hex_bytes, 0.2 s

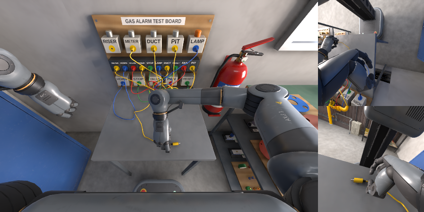R 45 493 187, 27 96 -7, -22 -1 -98, 6, tips 17 30 108, 25 62 109, 6 44 75, -13 40 66. L -372 326 281, -30 73 62, -63 -64 44, 7, tips 17 -30 107, 25 -62 109, 6 -44 75, -13 -40 67. Base. Head 0 50. Camera 1281, 0 76 65, 100 0 0

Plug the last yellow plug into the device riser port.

8367E587077E83C803F01800800800800800800800800800800800800800800800800800800ED7800800800800800800800800800800800800800800800800800
